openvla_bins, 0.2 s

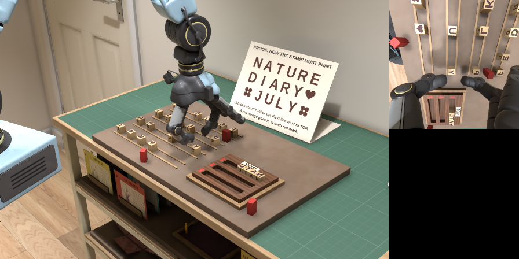R 8 18 1335, 9 88 47, 76 -37 54, 28, tips 0 -27 158, 30 123 159, 0 24 160, -30 122 160. Camera 695, -5 -89 -46

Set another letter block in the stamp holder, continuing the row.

103 116 154 128 128 128 46 128 128 128 128 128 128 128 128 128 128 129 127
